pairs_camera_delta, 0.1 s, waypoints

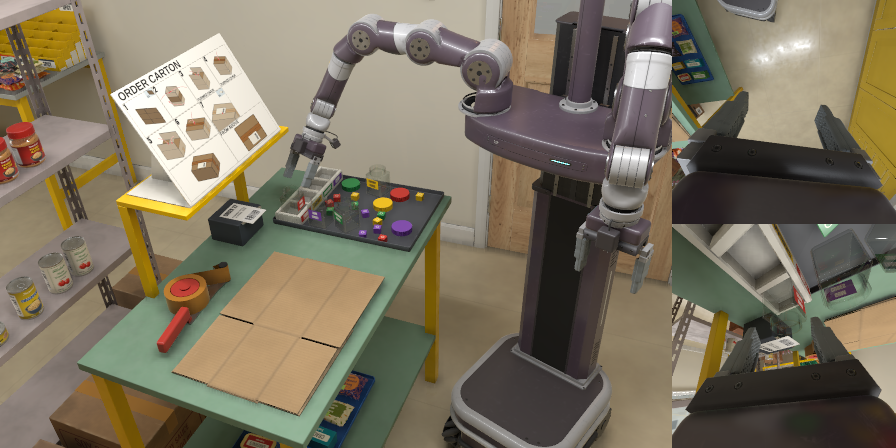R -115 -135 1925, -35 91 20, 67 40 -62, 72. L 499 90 1192, 8 83 56, 72 34 -61, 94. Base. Camera 1080, -8 -83 -56

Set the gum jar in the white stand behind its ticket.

R: position x=+10 y=+4 z=-7 rotation rx=+3.3 ry=+18.6 rz=+12.3 | L: position x=+1 y=+0 z=+0 rotation rx=+0.0 ry=-0.1 rz=+0.1 | base forward=+0 left=+0 turn_left=+0.0
